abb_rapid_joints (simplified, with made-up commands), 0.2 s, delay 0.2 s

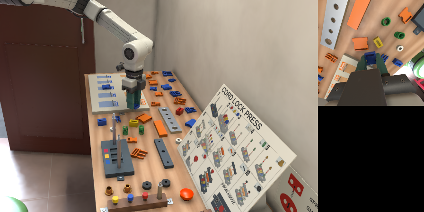R joints -63 78 117 102 -71 -66 3, 709 73 79, 0 0 -100, -75 -66 0, 30. Torso joints 480. Base. Camera 492 -1038 681, 25 85 -47, 97 -25 6
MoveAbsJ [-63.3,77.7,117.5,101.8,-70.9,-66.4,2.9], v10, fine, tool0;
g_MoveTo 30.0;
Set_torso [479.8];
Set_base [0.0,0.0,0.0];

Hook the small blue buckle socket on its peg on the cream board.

MoveAbsJ [-77.9,79.9,118.9,98.7,-74.3,-63.6,6.5], v400, fine, tool0;
g_MoveTo 24.5;
Set_torso [478.8];
Set_base [0.0,0.1,0.0];
